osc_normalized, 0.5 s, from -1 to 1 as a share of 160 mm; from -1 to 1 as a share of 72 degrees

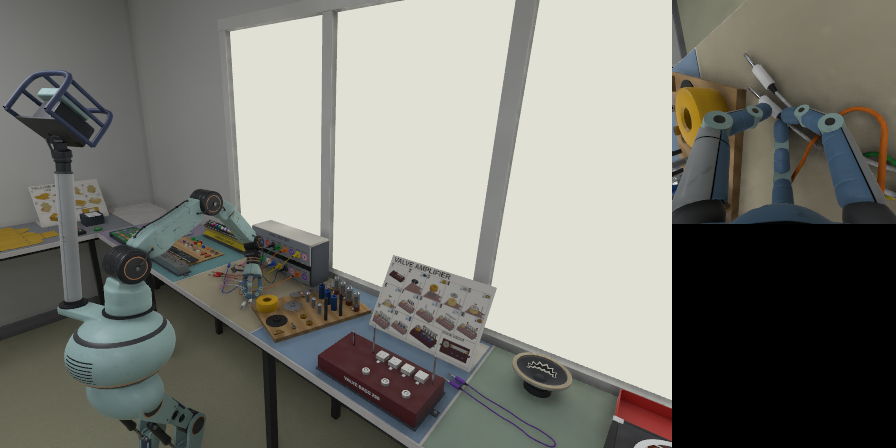R 399 -209 12, -57 -26 -78, 71 33 -62, 11, tips 0 -25 147, 9 0 143, -7 0 142. Base. Camera -872 -1080 857, 89 33 -31, 35 -94 2

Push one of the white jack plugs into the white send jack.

[-0.003, 0.015, 0.048, 0.000, 0.000, 0.000, 1.00, 0.000, 0.000, 0.000, 0.000, 0.000, 0.000, 0.000, 0.000, 0.000, 0.000, 0.000, 0.000]
